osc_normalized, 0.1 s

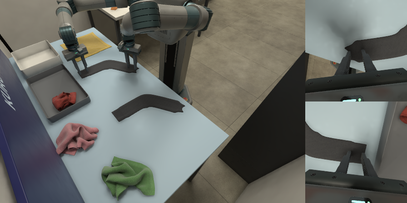R 573 -263 25, 0 0 -100, 97 -23 0, 37. L 343 -45 25, 0 1 -100, 33 -94 -1, 37. Base. Camera 944 610 765, -48 -39 -79, -63 78 0

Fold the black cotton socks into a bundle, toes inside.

[0.001, 0.000, -0.017, 0.000, 0.000, 0.000, 0.42, 0.000, 0.001, -0.016, 0.000, 0.000, 0.000, 0.42, 0.000, 0.000, 0.000]
